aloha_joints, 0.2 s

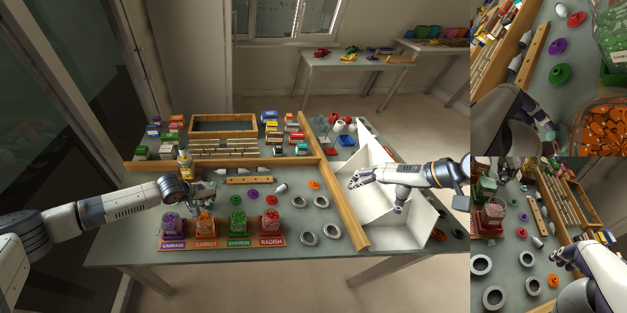R joints 52 101 -66 118 113 -44 -39, 400 -400 243, 0 0 -100, 71 71 0, 96, tips 15 -12 123, 21 106 124, 4 106 125, -13 107 122, -28 104 102. L joints 52 40 -84 95 52 -38 11, 518 90 26, 0 0 -100, -64 77 0, 2, tips 15 -35 125, 15 -61 126, 6 -44 74, -10 -40 66, -21 -39 59. Torso joints 866. Base. Camera 130 -3 699, 70 -3 -72, -4 -100 0
[0.899, 0.699, -1.460, 1.655, 0.901, -0.661, 0.199, 0.03, 0.015, -0.035, 0.125, 0.015, -0.061, 0.126, 0.006, -0.044, 0.074, -0.010, -0.040, 0.066, -0.021, -0.039, 0.059, 0.912, 1.763, -1.156, 2.055, 1.973, -0.761, -0.685, 1.00, 0.015, -0.012, 0.123, 0.021, 0.106, 0.124, 0.004, 0.106, 0.125, -0.013, 0.107, 0.122, -0.028, 0.104, 0.102, 0.866, 0.000, 0.000, 0.000]

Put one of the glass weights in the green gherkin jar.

[0.903, 0.702, -1.457, 1.665, 0.901, -0.669, 0.203, 0.00, 0.017, -0.052, 0.118, 0.018, -0.046, 0.120, 0.006, -0.044, 0.072, -0.010, -0.040, 0.064, -0.020, -0.039, 0.056, 0.912, 1.764, -1.156, 2.056, 1.973, -0.761, -0.686, 1.00, 0.015, -0.012, 0.123, 0.021, 0.106, 0.124, 0.004, 0.106, 0.125, -0.013, 0.107, 0.122, -0.028, 0.104, 0.102, 0.866, 0.000, 0.000, 0.000]
